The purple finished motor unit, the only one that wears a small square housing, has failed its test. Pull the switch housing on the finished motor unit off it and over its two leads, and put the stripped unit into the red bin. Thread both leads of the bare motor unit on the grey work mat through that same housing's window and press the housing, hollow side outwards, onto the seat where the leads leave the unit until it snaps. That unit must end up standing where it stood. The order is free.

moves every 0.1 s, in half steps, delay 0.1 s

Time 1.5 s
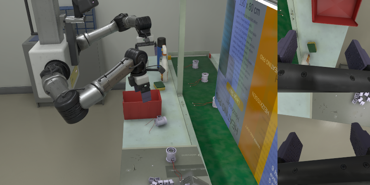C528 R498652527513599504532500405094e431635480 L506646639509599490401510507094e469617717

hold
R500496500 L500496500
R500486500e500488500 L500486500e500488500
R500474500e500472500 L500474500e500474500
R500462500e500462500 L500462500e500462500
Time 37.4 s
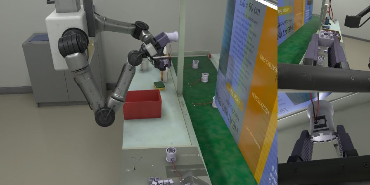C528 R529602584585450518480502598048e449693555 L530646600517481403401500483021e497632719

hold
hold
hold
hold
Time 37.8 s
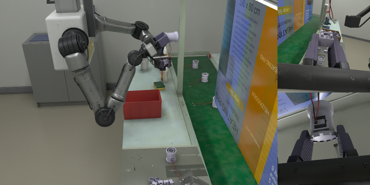C528 R529602584585450518480502598048e449693555 L530646600517481403401500483021e497632719

hold
hold
hold
hold
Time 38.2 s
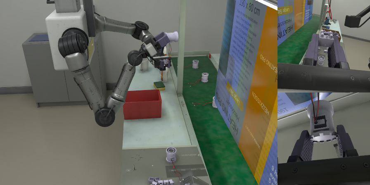C528 R529602584585450518480502598048e449693555 L530646600517481403401500483021e497632719

hold
hold
hold
hold
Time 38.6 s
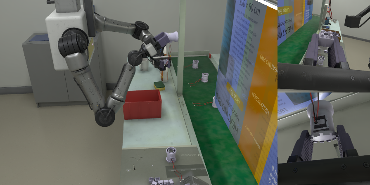C528 R529602584585450518480502598048e449693555 L530646600517481403401500483021e497632719

hold
hold
hold
hold
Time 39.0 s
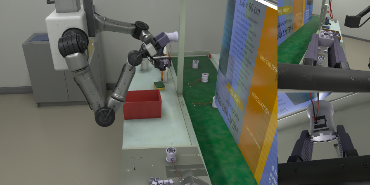C528 R529602584585450518480502598048e449693555 L530646600517481403401500483021e497632719

R499502502496500500500 L499498506
R492516516478494496500 L494486539504498502500
R485530531459486493500 L490474575507494504500
R481538539448482492500 L488472597514490507500
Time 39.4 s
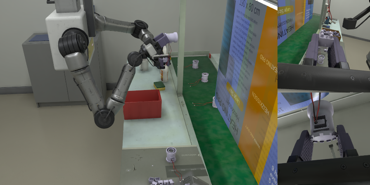C528 R528604586583451525478512597048e448692551 L530644606518483403402499481021e496630722

R481540539446480491500 L492476598521488512500
R482540540446482491500 L494482598528484516500
R483542539446482491500 L497488597533482519500
R481542539446482491500 L496492598536480522500
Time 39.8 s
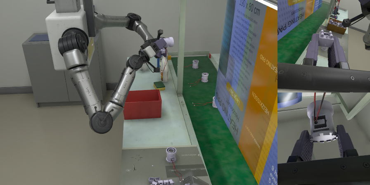C528 R524613595576462553468549581048e449683522 L528639626529502404405494471021e485622742

R481544538446482491500 L495490600536478522500
R481542535448482492500 L489492599530482517500
R481542535448482492500 L486490598523488511500
R482538531452484494500 L480488586e431462549
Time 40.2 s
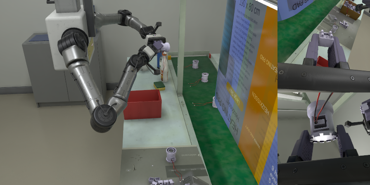C528 R520622603566482573463577552048e456665503 L526637648540528413411490456021e469618757

R486536529456484494500 L475490574502504501500e427504540
R486534524461486494500 L469492567495510497500e421534535
R484532523461486494500 L466490566489512495500
R483532525462486497500 L463488566485514490500
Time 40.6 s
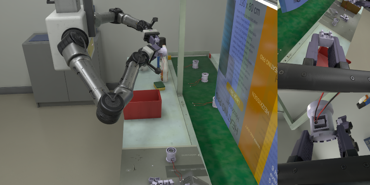C528 R517630608557504582463591521048e465647495 L521635664537529412410490458021e453617766

R482536527459482498500 L459486574483518489500
R476542531454478498500 L452486584479520488500
R473546533451476500500 L449482591478520485500
R468548533451474505500 L448482593478520485500
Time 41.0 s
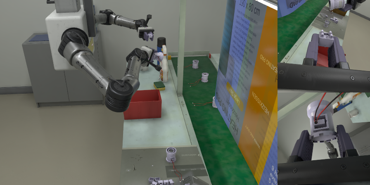C528 R512638614546530584465593487048e475633495 L511632680528515405405493471021e435620772

R466546532451472509500 L451482585479520488500
R465546530453470510500 L456484576481518489500
R464546529453470510500 L466488559485514490500
R464548529453470510500 L477494542490510493500
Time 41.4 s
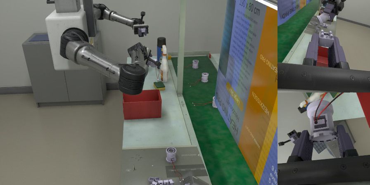C528 R505648621526560575466579449048e488620503 L501629698516500401401499484021e422610775

R464546527453470510500e561444581 L489498523495506497500
R465544525453472510500 L496500509
R465542525453472510500
R463544526453470510500
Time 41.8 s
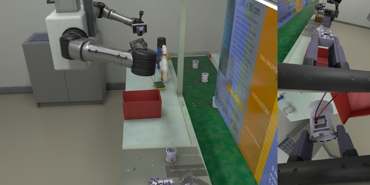C528 R498658627507584553476553419048e501608519 L499628702512496401401500488021e420606775

R464542527453470510500
R465542525453472510500
R466540524453472510500
R466540524453470510500
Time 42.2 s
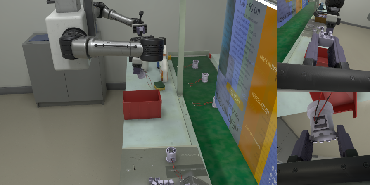C528 R490667632492597521492520402048e510603542 L499628702512496401401500488021e420606775

R475546519465478507500
R488556510
R498562499
R502564496e498536508
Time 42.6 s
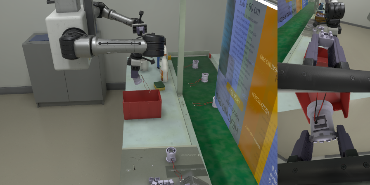C528 R486678635486599499504500400048e512606560 L499628702512496401401500488021e420606775

R502564501
R501564503
R500564500
R500562500
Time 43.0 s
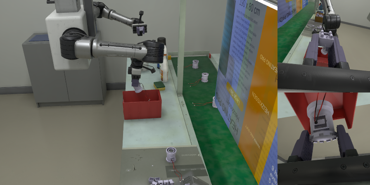C528 R486692635486599500504500400048e512614562 L499628702512496401401500488021e420606775

R500546500
R500522500
hold
hold
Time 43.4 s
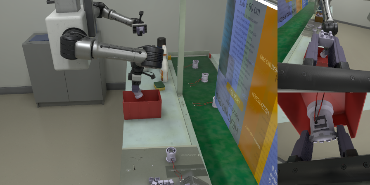C528 R486700635486599500504501400048e511621563 L499628702512496401401500488021e420606775

hold
hold
hold
hold
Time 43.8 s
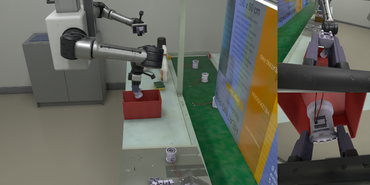C528 R486700635486599500504501400048e511621563 L499628702512496401401500488021e420606775

hold
hold
hold
hold
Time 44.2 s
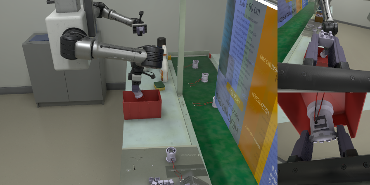C528 R486700635486599500504501400048e511621563 L499628702512496401401500488021e420606775

hold
hold
hold
hold
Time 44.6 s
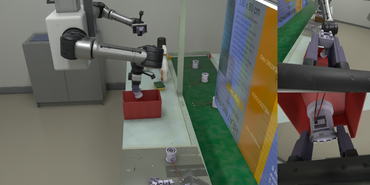C528 R486700635486599500504501400048e511621563 L499628702512496401401500488021e420606775

R500504500
R499526497
R500548496
R500560496
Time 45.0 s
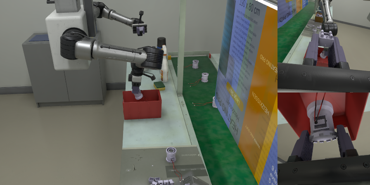C528 R486703635486599500504501400048e511622563 L499628702512496401401500488021e420606775

R500560496
R499558497e492532512
R501556498
R502548501
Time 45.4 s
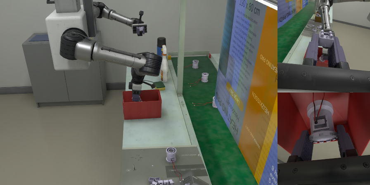C528 R486716634486599500504501400048e509630564 L499628702512496401401500488021e420607775

R500544500
R500536500
R500528500500500500514
R500514500
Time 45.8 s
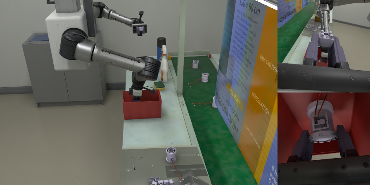C528 R486725634486599500504501400048e507636566 L499628702512496401401500488021e420607775

hold
hold
hold
hold
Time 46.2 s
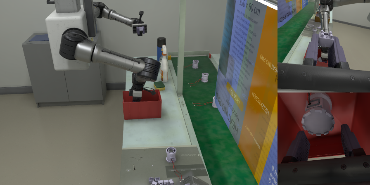C528 R486726634486599500504501400062e506637566 L499628702512496401401500488021e420607775

hold
hold
hold
hold
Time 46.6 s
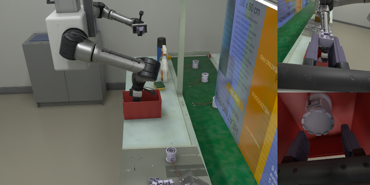C528 R486726634486599500504501400062e506637566 L499628702512496401401500488021e420607775

hold
hold
hold
hold
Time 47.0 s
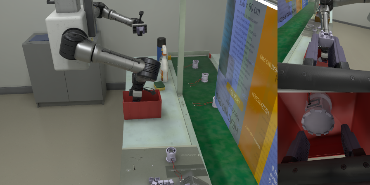C528 R486726634486599500504501400062e506637566 L499628702512496401401500488021e420607775

hold
hold
hold
hold
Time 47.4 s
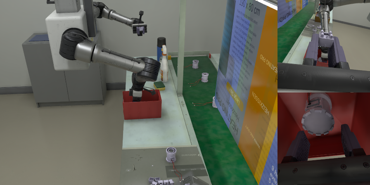C528 R486726634486599500504501400062e506637566 L499628702512496401401500488021e420607775

hold
hold
hold
R500470500
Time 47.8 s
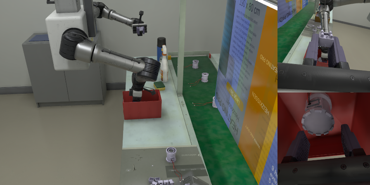C528 R486726634486599500504501400062e506637566 L499628702512496401401500488021e420607775

R500438500
R503422499
R501422498
R500428496498500499500e513446491
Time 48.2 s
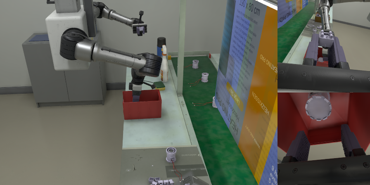C528 R486713634486599500504501400062e508631564 L499628702512496401401500488021e420607775

R504434491499498497510
R508446479501498494500
R512460466502498487500
R518474451502498483500
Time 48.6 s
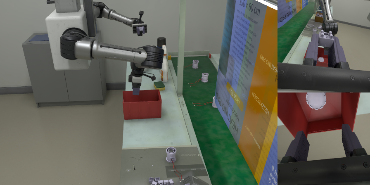C528 R488700631490599500505501400069e511620560 L499628702512496401401500488021e420606775

R523486440503498481500
R526494433503498477500
R526498428503498477500
R526498428503498477500
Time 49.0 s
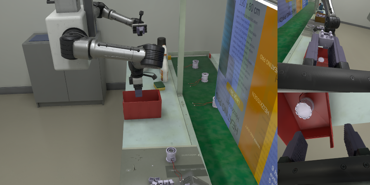C528 R492698618505600502507502400072e510615549 L499628702512496401401500488021e420606775

R529498427503498475500 L499500497
R529498427503498475500 L502502487
R527498426503498475500 L503502475498500499500
R526496428502496474500e465512418 L509504449495500497500
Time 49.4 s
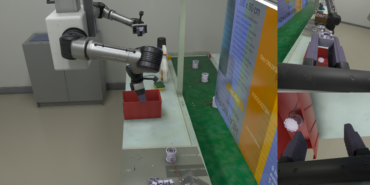C528 R498697603523597505509503400072e507612534 L499628700512496401401500488021e420607775

R526498428501498476500e456522412 L513508424492498498500
R527500426503500477500e446530406 L519512398492498498500e550578484
R527504426501504476500e444526415 L522512384490498497500e562588477
R526512428499508479500e446528429 L523510376490496497500e572592466
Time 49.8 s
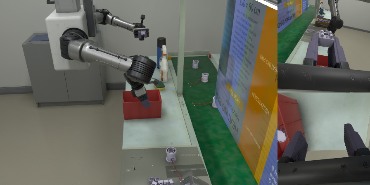C528 R504697587540591507510503401072e498615515 L502630683513490401401501487021e427619773

R525520432498514481500e447536440 L521512375490496497500e577592456
R525528432497522483500e451538454 L521516375490496497500e581592444
R525532432496528485500 L521520375490496497500e582586433
R525536435494530486500 L521528379492496498500
